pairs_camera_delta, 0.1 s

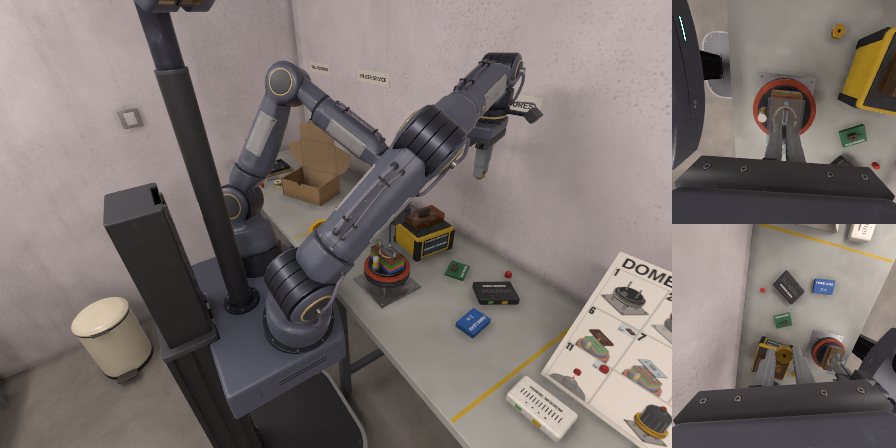R 356 -133 804, 7 84 54, -66 44 -61, 24. L 141 46 890, 6 84 54, 86 -32 40, 5. Base. Camera 1548, -7 -84 -54

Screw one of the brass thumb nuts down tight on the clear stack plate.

R: position x=+0 y=+0 z=+0 grip=-23 | L: position x=+0 y=-1 z=+1 grip=-5 | base forward=+0 left=+0 turn_left=+0.0
